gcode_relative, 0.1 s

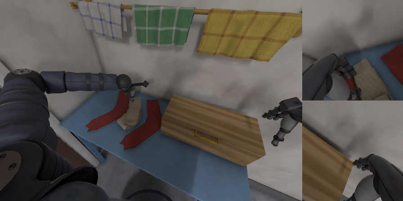R 500 -260 233, 0 0 -100, 100 0 0, 96, tips 15 -12 123, 21 106 124, 4 106 125, -13 107 122, -28 104 102. L 552 362 84, -1 0 -100, -88 -47 1, 30, tips 15 -25 124, 21 -69 126, 4 -69 125, -12 -70 121, -28 -72 110. Base. Head 25 45. Camera 124 34 588, 64 30 -71, 42 -91 0

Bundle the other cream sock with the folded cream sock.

T2 G91 G1 X2.2 Y2.1 Z-0.6 A0.0 B0.0 C0.0 S29.7
